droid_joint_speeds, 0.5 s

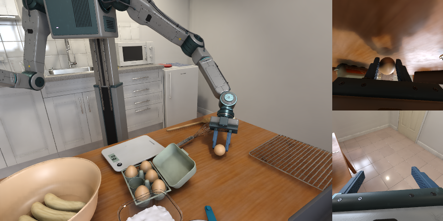R joints 13 7 101 18 -55 164, 698 -244 268, 85 18 -50, 24 -97 6, 110. L joints -23 54 57 140 -34 81, 364 718 34, 72 -14 -68, 19 98 0, 37. Torso joints 886. Camera 1021 646 432, -91 -20 -35, -20 98 -2

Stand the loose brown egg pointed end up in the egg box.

[0.00, 0.00, 0.00, 0.00, 0.00, 0.00, 0.00, -0.15, 0.13, 0.16, 0.16, 0.09, 0.01, 0.69, 0.000]
